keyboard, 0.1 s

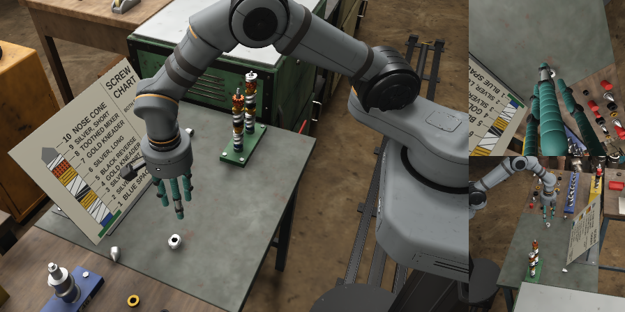R -138 726 580, 2 100 0, 97 -2 -25, 47. Base. Camera 841, 0 70 71, 100 1 0

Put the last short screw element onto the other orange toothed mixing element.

> a3 f18 s8 e1
